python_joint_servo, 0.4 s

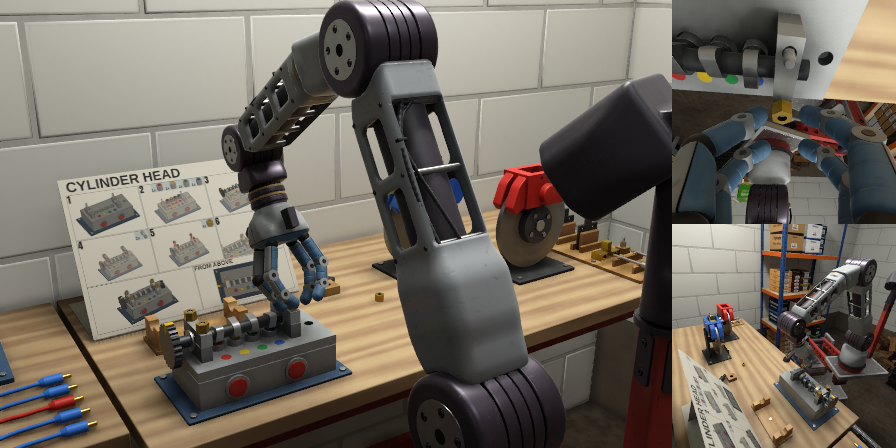R joints 64 23 99 -3 86 84, 490 -387 140, -25 41 -88, -84 -54 -1, 28, tips 19 -22 147, 18 22 146, -18 21 147, -18 -21 147. Torso joints 277. Base. Camera 550 650 591, -11 -95 -30, -99 12 -1
arm.servo_j([1.122, 0.409, 1.734, -0.048, 1.494, 1.468])
arm.gripper.move(0.028)
arm.move_thumb(0.019, -0.022, 0.147)
arm.move_index(0.018, 0.022, 0.146)
arm.move_middle(-0.018, 0.021, 0.147)
arm.move_ring(-0.018, -0.021, 0.147)
torso.move(0.277)
base.move(0.000, 0.000, 0.000)

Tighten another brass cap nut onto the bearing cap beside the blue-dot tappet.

arm.servo_j([0.954, 0.310, 1.888, -0.404, 1.285, 0.822])
arm.move_middle(-0.018, 0.022, 0.147)
arm.move_ring(-0.018, -0.022, 0.147)
